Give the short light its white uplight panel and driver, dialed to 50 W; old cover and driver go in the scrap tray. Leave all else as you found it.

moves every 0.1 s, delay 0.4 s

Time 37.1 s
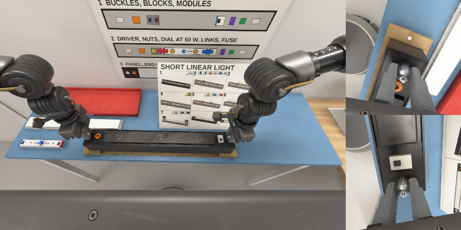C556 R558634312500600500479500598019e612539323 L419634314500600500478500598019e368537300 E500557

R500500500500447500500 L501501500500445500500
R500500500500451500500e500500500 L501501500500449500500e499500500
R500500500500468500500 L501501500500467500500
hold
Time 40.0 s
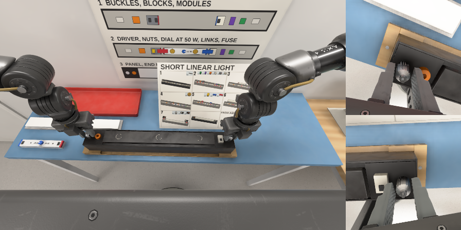C556 R558634312500600500600500507026e611537323 L419634314500600500600500502026e368537301 E500557

R500500500500555500500 L500500500500556500500
R500500500500555500500 L500499500500557500500
R500500499500554500500 L500499499500556500500
R500500499500550500484e500497500 L500500500500552500485e500500500
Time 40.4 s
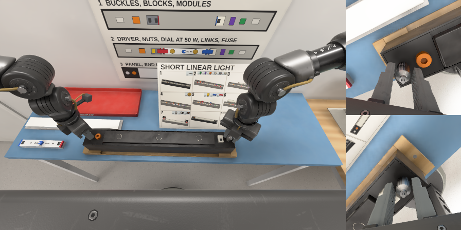C556 R558634312501600500575500434026e610537323 L419635314499600500570501429026e368537301 E500557

R500500500500531500500 L500500500500532500500
R500500500500505500500 L500500500500505500500
R500500500500476500500 L500500500500475500500
R500500500500456500500 L500500500500454500500e499498500
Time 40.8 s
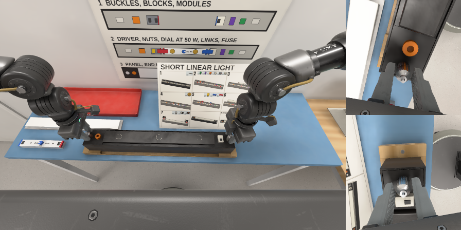C556 R558634312500600500507500400026e610537323 L419634314500600501497501400026e367537300 E500557

R500500500500446500500 L500500500500445500500
R500500500500445500500 L500500500500444500500
R500500500500445500500e500499500 L500500500500444500500e500500500
R500500500500445500500 L500500500500444500500
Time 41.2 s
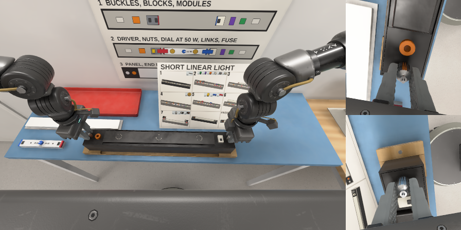C556 R558634312500600500512500401019e610536323 L419634314500600500502500400019e368537300 E500557

R500500500500446500500 L500500500500444500500
R500500500500446500500 L500500500500443500500e500499500
R500500500500445500500 L500500500500443500500
R500500500500445500500e500500500 L500500499500444500500
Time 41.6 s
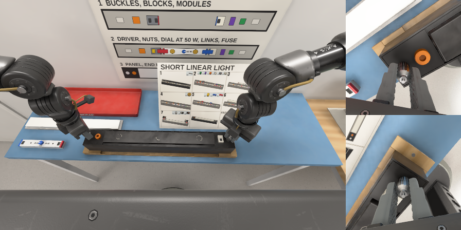C556 R558634312500600500585500448019e610537323 L419634314500600500581500441019e368537301 E500557

R500500500500446500500 L500500499500444500500
R500500500500446500500 L501500499500444500500e501499501
R500500500500445500500 L501500500500443500500
R500500500500445500500 L501500500500443500500
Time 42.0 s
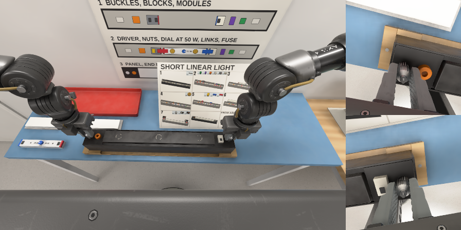C556 R558634312500600500599500515019e611538323 L419634314500600500600500509019e368537301 E500557

R500500500500445500500e500500500 L501500500500444500500e500500500
R500500500500446500500 L501500500500444500500
R500500500500446500500 L501500500500444500500
R500500500500445500500 L501500500500444500500e500499500
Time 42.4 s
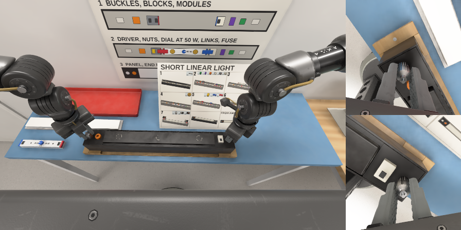C556 R558634312500600500559500581019e611538323 L419635314500600500561500579019e368537301 E500557

R500500500500445500500e501501500 L501501500500443500500
R500500500500446500500 L501501500500444500500
R500500500500445500500e501501500 L501501500500444500500
R500500500500445500500 L501501500500443500500
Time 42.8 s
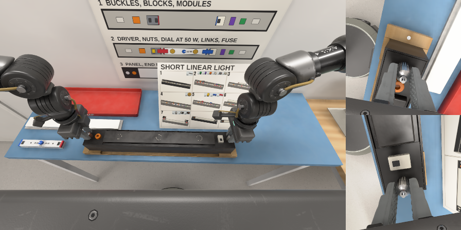C556 R558634312500600500484500599019e612539323 L419634314500600500484500599019e367537300 E500557

R500500500500445500500e500499500 L501501500500443500500e501499501
R500500500500449500500 L501501500500447500500
R500500500500467500500 L501501500500466500500
hold
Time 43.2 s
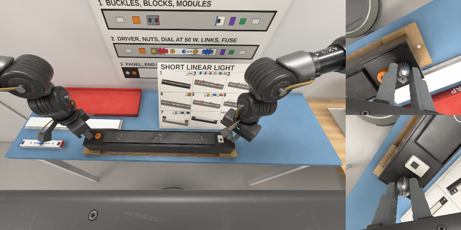C556 R558634312500600500418500558019e612539323 L419634314500600500417500556019e367537300 E500557

R500500500500498500500 L500501500500498500500
hold
hold
R500500500500503500514 L500500500500503500515
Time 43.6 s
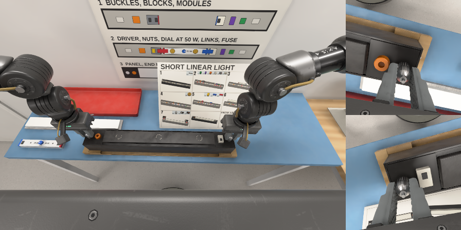C556 R558634312500600500400500503019e612539323 L419634314500600500400500499019e367537300 E500557

R500500500500508500507 L500500500500509500507
R500500500500524500500 L501500500500526500500
R500500500500541500500e500497500 L500500500500542500500e501499501
R500500500500549500500 L500499500500551500500
R500500500500551500500 L500499500500553500500
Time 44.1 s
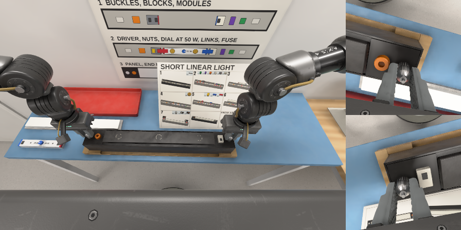C556 R558634312500600500400500504019e612540323 L419634314500600500400500499019e367537300 E500557

R500500499500551500500 L500500500500552500500e501499501
R500500500500551500500 L500500500500552500500
R500500500500550500500e499497500 L500500500500552500500
R500500500500551500500 L500500500500552500500
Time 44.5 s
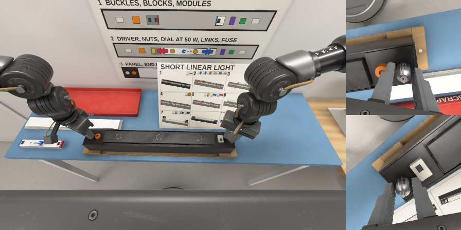C556 R558634312500600500414500552026e612539323 L419634314500600500413500549026e367537300 E500557

R500499500501551500500 L500500500500553500500e500497501
R500499500501550500500 L500500500500552500500
R500500499500551500500e499496501 L500500500501552500500
R501501500500551500500 L500500500500552500500
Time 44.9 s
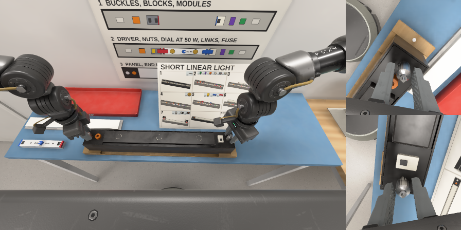C556 R558634312500600500471500596026e612539323 L419634314500600499470501596026e367537300 E500557

R500500500500551500500 L500500500500553500500
R500500500500550500500 L500500500500552500500e500500500
R500500500500550500500 L500500499500552500500
R500500500500550500500e498497501 L500499500500552500500
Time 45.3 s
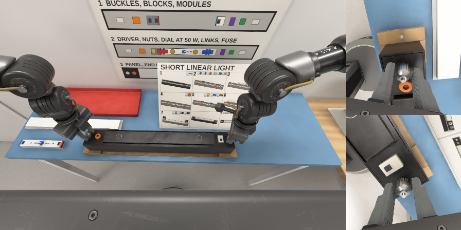C556 R558634312500600500543500590026e611538323 L419635314500600500545500589026e368537301 E500557

R500499500500551500500 L500499500500553500500
R500499500500551500500 L500500500500553499500e500499499
R500500500500551500500 L500501499500553499500
R500500500500550500500e499498500 L500500500500551500500
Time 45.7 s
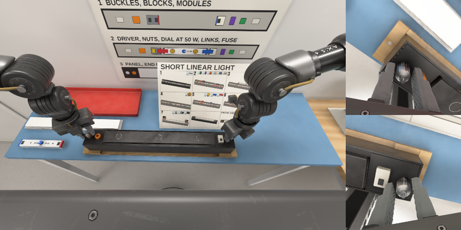C557 R558634312500600500593500538026e611538323 L419634314499600500594501534026e368537301 E500557

R500500500500551500500 L500499500500552500500
R500500499500547500484 L500500500500549500484e500499500
R500500499500527500500 L500500500500528500500
R500500500500505500500 L500500500500504500500
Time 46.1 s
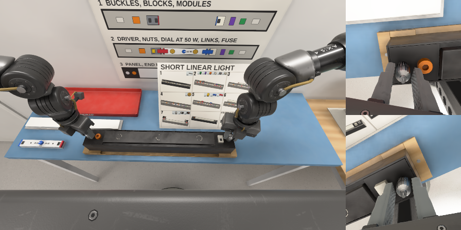C557 R558634312500600500594500466026e611537323 L419634314500600500591500459026e368537300 E500557

R500500500500489500500 L500500500500477500500
R500500500500482500500 L500500500500458500500
R500500500500479500500 L500500500500449500500e500500500
R500500500500478500500 L500500500500447500500
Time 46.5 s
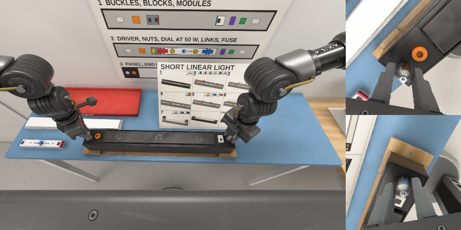C556 R558634312500600500557500418020e610536323 L419634314500600500550500413020e368536300 E500557

R500500500500477500500e500499500 L500500500500447500500
R500500500500478500500 L500500500500448500500e502498501
R500500500500478500500 L500500500500447500500
R500500500500479500500 L500500500500448500500
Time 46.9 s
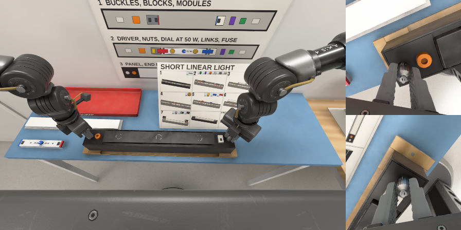C556 R558634312500600500573500432019e611537323 L419634314500600500585500447019e367537300 E500557

R500500500500478500500 L501500500500448500500
R500500500500478500500 L501500500500448500500e501498501
R500500500500478500500 L501500500500447500500
R501500500500479500500 L501500500500448500500
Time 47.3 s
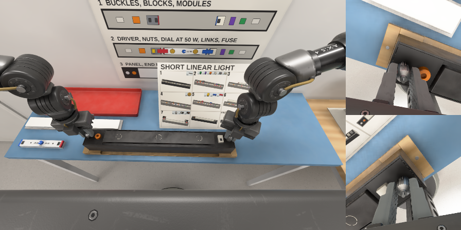C556 R558634312500600500591500459019e611537323 L419634314500600500598500521019e368537300 E500557

R500500500500479500500e500499500 L501500500500447500500
R500500500500479500500 L501500500500447500500e501499501
R500500500500478500500 L501500500500448500500
R500500500500478500500 L501500500500448500500
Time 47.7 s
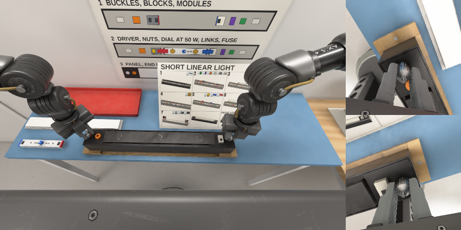C556 R558634312500600500600500490019e611537323 L419634314500600500556500583019e368536300 E500557

R500500500500479500500 L501500500500448500500
R500500500500479500500 L501500500500447500500e501498501
R500500500500478500500 L500500500500448500500
R500500500500478500500 L500500500500448500500
